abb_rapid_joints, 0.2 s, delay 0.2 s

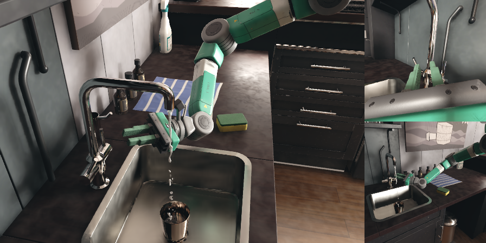R joints 50 65 -119 86 -61 -61 114, 666 -6 994, 98 4 21, -3 -95 31, 23. Torso joints 215. Base. Camera 891 630 1470, -43 -72 -54, -86 52 0
MoveAbsJ [49.7,65.1,-118.8,86.1,-60.9,-60.5,113.6], vmax, fine, tool0;
g_MoveTo 22.7;
Set_torso [215.1];
Set_base [0.0,0.0,0.0];

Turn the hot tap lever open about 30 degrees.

Stop;
